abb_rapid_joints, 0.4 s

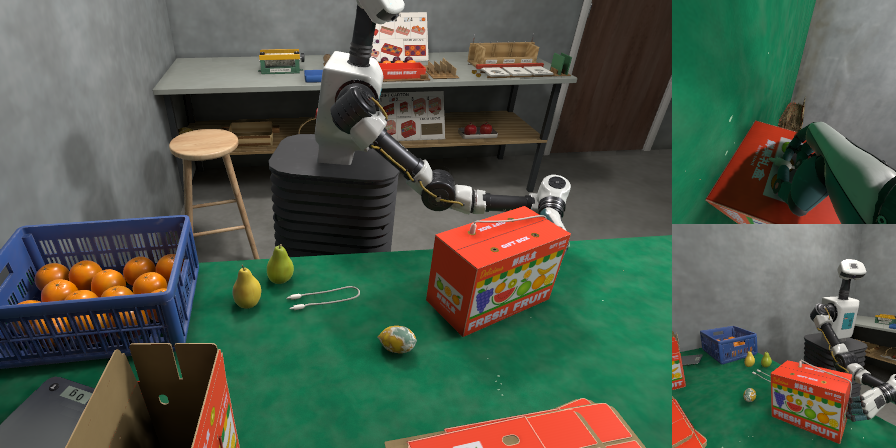R joints 53 2 47 -70 -101 22, 535 -409 78, -70 -55 -46, 59 -81 6, 0, tips 18 37 105, 18 58 107, 6 43 64, -10 41 57, -21 41 52. Torso joints 229. Base. Camera 187 -1394 781, -13 83 -55, 99 15 0
MoveAbsJ [52.6,1.9,47.4,-69.8,-101.4,22.3], vmax, fine, tool0;
g_MoveTo 0.0;
Set_thumb [17.9,37.0,105.3];
Set_index [18.4,58.4,107.0];
Set_middle [6.5,43.4,64.2];
Set_ring [-9.6,40.8,57.3];
Set_little [-21.4,40.9,52.2];
Set_torso [229.1];
Set_base [0.0,0.0,0.0];

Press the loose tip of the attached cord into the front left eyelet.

MoveAbsJ [55.9,0.9,45.7,-69.6,-103.0,20.8], vmax, fine, tool0;
Set_thumb [18.6,42.6,102.0];
Set_index [19.7,52.3,103.9];
Set_middle [6.5,44.3,63.2];
Set_ring [-10.0,42.2,55.8];
Set_little [-21.6,42.3,50.5];
